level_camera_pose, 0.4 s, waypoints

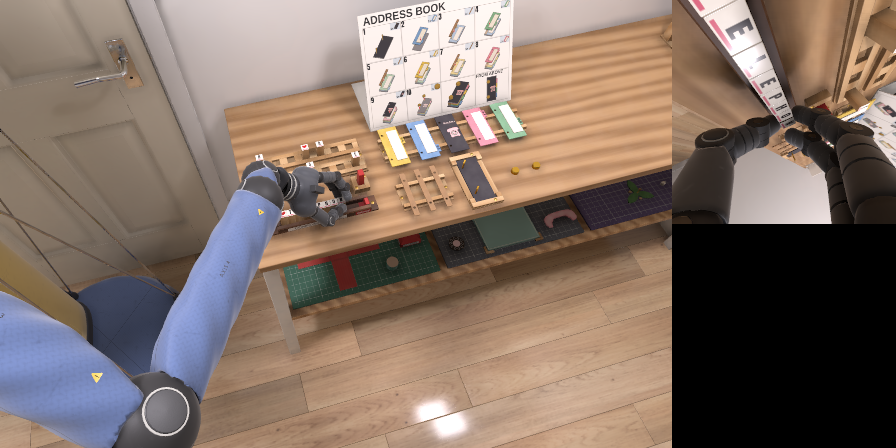R -6 1010 656, 60 75 28, 5 -38 92, 7, tips 0 -15 176, 15 18 178, -15 12 176. Base. Camera 1067, -1 86 51, 100 2 0
R498753414560575528505462592007t500500500i500500500m500500500 B500500500

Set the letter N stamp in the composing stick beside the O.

R498753414560575528505462592000t500506497i500490496
